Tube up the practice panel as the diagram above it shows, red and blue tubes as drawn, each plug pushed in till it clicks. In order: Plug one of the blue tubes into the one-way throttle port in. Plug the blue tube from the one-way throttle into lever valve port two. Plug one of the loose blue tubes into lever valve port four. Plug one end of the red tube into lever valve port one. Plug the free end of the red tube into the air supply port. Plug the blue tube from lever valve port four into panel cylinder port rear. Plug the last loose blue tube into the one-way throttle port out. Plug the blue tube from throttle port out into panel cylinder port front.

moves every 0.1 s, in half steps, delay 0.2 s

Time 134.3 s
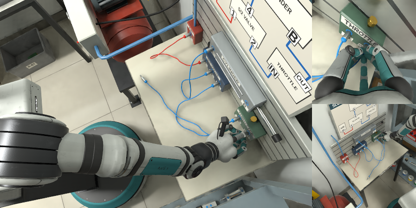C571 R542694274571561535525525406005t500490646i510497646m505508645r492510646l488495646e439573255

hold
R519496508
R512496505
R502496502
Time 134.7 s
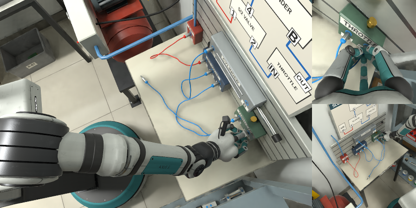C571 R542694274571562535525525406006t500490646i510497646m505508645r492510646l487495646e440573255

R496498498
R490498497
R490496497
hold
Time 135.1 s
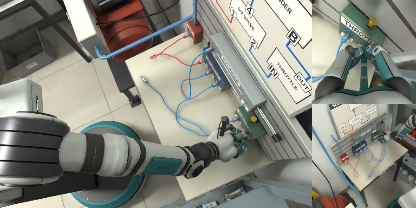C571 R542694274571561535525525406005t500490646i510497646m505508645r493510646l488495646e439572255

hold
Rt500499501i500500501m501501502r500499501l501501501
R496498498t500496501i503499501m503504501r498501501l498501501
R498498498t500493500i506498500m505506500r496504500l494500500
R500500500t500491499i508497499m506508499r493507499l490499499
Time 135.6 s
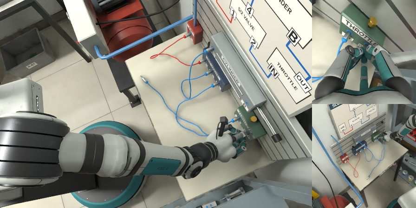C571 R541694274572560535525525407006t500490646i511496646m506508646r493510647l488495646e439572255

Rt500489500i511497500m507509500r491511499l486498499
R496496498i509497500r494508500l486497500
R488490495m503505501l494498501
R479482492t500498500r500501501l500499501
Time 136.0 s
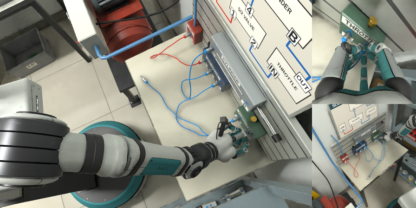C571 R541694274572560535525525406024t500480646i518494646m511516646r488516646l480494646e439572255

R467470487
R457464486500498500500r501499500
R452476495500490500500
R449494507500480500500
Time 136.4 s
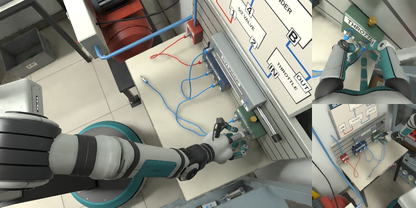C571 R538691272572560535525525406034t500475647i524492646m514520647r485521647l475492647e437568254

R442504518502470498500
R433504523502466498500m500499500r501499500l502500500
R427506525502462498500t500501500i499500500r500499500l501500500
R425506527502460498500t500502500i498501500m499499500r501499500l502501500
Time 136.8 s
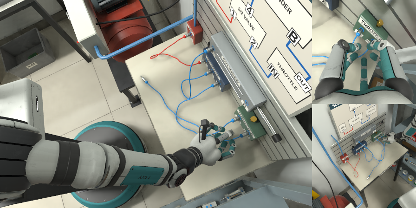C571 R526689273567559545537525411034t500475647i524492646m514520647r485520647l476492647e434563251

R425508527502460498500t500503499i496501498m497496498r502497498l504502498
R425508529502462498500t500506497i492503496m494493496r506493496l509503496
R423510530502462500500t500501500i500501500m500499500r500499500l501500500
R422510532502460500500t500502499i498501499m499498499r502498499l503501499
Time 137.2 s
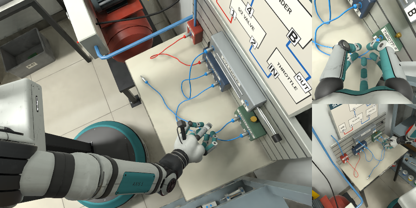C571 R511690279553558562561525425031t500477646i522493646m514519646r486519646l478493647e433562248

R424510532500460500500t500498502i504499502m502503502r498503502l497499502
R424510534498460502500i502499501r499501501l499500501
R424510536496460504500t500502499i497501499m498497499r502497499l504501498
R426510537494462501500t500501500i501499501m500500501r500500501l500500501
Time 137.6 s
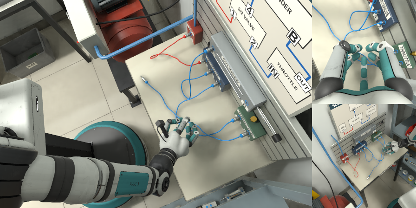C571 R494692286534557574580525445024t500479645i519494645m512516645r489516645l482494645e433563247

R428510539492462501500m500499500r500500501l501500500
R431512543492462501500t500504499i496501498m497496498r503496498l505502498
R439512548490462501500t500500501i500500501m501501501r500501501l499500501
R443512550490462501500t500501500i498501500m499499500r501498499l501500500
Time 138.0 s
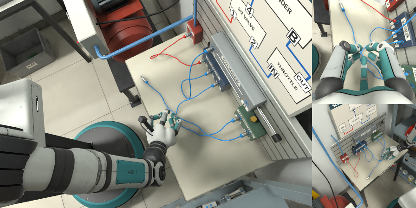C571 R477695295511561578592524468024t500479646i520493646m512516646r488516646l482494646e433562250

R450512555490462501500t500498501i501500502m502503502r498502502l496499502
R460514558490462499500
R471514563490462499500r499502501
R481514568492464499500
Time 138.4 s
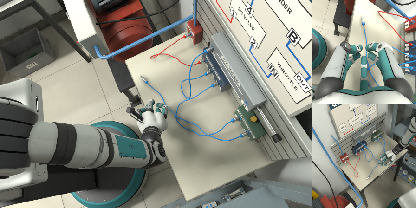C571 R464698305490567574597523493022t500481646i519494646m511515646r489515646l483494646e433561259

R491514569496466498500
R497514564498468498500
R503512553498474500500
R506508541498480500500
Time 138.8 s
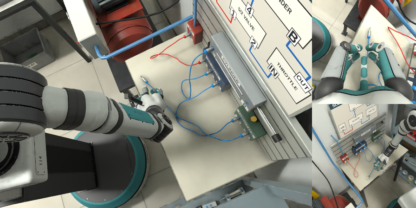C571 R460702320472571564596522518025t500480646i519494647m512517647r488517647l481494647e434565272

R505502527500488500500
R505500515502492498500
hold
R500498500500500500500
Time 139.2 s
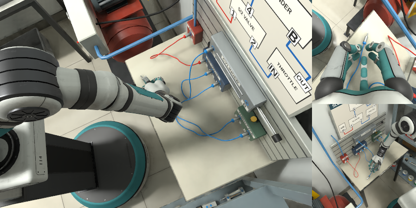C571 R460704329462572558592522532025t500480646i519494647m512517647r488517647l481494647e436570279

hold
hold
hold
R489508513
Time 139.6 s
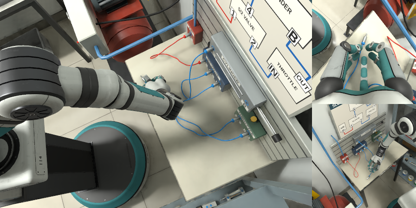C571 R461704330462572558592522534025t500480646i519494647m512517647r488517647l481494647e436570280

R479516528
R474522534
R477524528
R484526518
R491522511
